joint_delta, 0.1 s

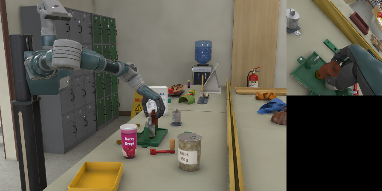R joints 107 50 -116 111 58 -59 74, 577 -156 105, 0 -1 -100, 100 -2 0, 37, tips 15 22 124, 22 74 126, 4 74 126, -12 67 121, -28 69 109. Torso joints 599. Camera 631 -1359 414, -8 98 -18, 100 8 -2

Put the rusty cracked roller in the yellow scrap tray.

R572502519503581435491485t505542482i499473492m501484495r500499500l500499500
